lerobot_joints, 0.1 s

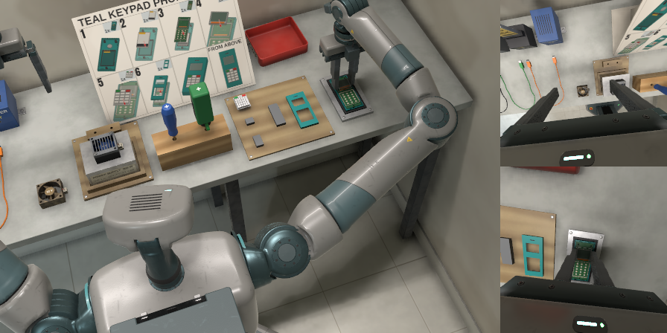R joints 125 72 -109 89 -80 105 -164, 530 -582 36, 0 0 -100, 0 -100 0, 35. L joints 146 26 -124 76 138 -100 39, 581 212 264, 0 0 -100, 0 -100 0, 128. Torso joints 458. Base. Camera -477 -65 1286, 55 -13 -83, -31 -95 -6
{"right_j1.pos": 125.2, "right_j2.pos": 72.3, "right_j3.pos": -109.1, "right_j4.pos": 88.8, "right_j5.pos": -80.2, "right_j6.pos": 104.7, "right_j7.pos": -163.9, "right_grip.pos": 28, "left_j1.pos": 146.2, "left_j2.pos": 25.7, "left_j3.pos": -124.3, "left_j4.pos": 75.8, "left_j5.pos": 137.7, "left_j6.pos": -99.6, "left_j7.pos": 38.6, "left_grip.pos": 100, "t1.pos": 457.9, "forward.pos": 0.0, "left.pos": 0.0, "turn_left.pos": 0.0}

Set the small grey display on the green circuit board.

{"right_j1.pos": 124.8, "right_j2.pos": 72.4, "right_j3.pos": -109.1, "right_j4.pos": 89.1, "right_j5.pos": -80.3, "right_j6.pos": 104.3, "right_j7.pos": -163.8, "right_grip.pos": 24, "left_j1.pos": 146.2, "left_j2.pos": 25.7, "left_j3.pos": -124.3, "left_j4.pos": 75.8, "left_j5.pos": 137.7, "left_j6.pos": -99.6, "left_j7.pos": 38.6, "left_grip.pos": 100, "t1.pos": 457.9, "forward.pos": -0.2, "left.pos": 0.1, "turn_left.pos": 0.0}
